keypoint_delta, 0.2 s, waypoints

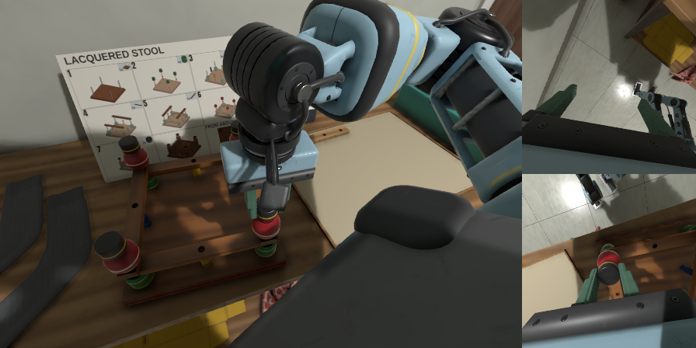R 8 304 216, -1 100 0, -97 -1 -25, 34. L -536 311 -288, 0 100 0, 78 0 63, 110. Base. Head -39 47. Camera 467, 0 73 68, 100 0 0

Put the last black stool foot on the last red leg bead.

R500506500490500498509500503 L500500500 B500500500 E500500
